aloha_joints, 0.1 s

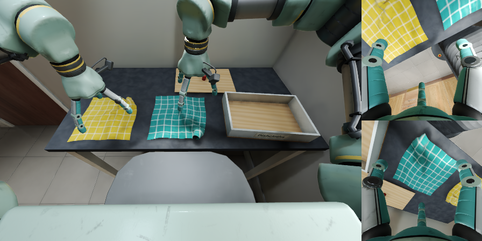R joints 113 20 -99 102 -101 102 138, 450 -43 960, 0 0 -100, 0 100 0, 142, tips 0 -82 147, 71 41 147, -71 41 147. L joints 101 56 -81 127 -118 125 -61, 377 250 949, 0 0 -100, 0 -100 0, 142, tips 0 82 147, 71 -41 147, -71 -41 147. Torso joints 253. Base. Camera 98 0 1279, 58 -1 -81, -1 -100 0
[1.767, 0.970, -1.416, 2.209, -2.059, 2.185, -1.064, 1.00, 0.000, 0.082, 0.147, 0.071, -0.041, 0.147, -0.071, -0.041, 0.147, 1.972, 0.343, -1.729, 1.778, -1.763, 1.786, 2.403, 1.00, 0.000, -0.082, 0.147, 0.071, 0.041, 0.147, -0.071, 0.041, 0.147, 0.253, 0.000, 0.000, 0.000]

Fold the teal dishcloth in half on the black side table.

[1.756, 0.949, -1.419, 2.183, -2.071, 2.182, -1.035, 0.90, 0.000, 0.070, 0.147, 0.060, -0.035, 0.147, -0.060, -0.035, 0.147, 1.969, 0.347, -1.741, 1.765, -1.763, 1.779, 2.317, 0.90, 0.000, -0.070, 0.147, 0.061, 0.035, 0.147, -0.061, 0.035, 0.147, 0.253, 0.000, 0.000, 0.000]
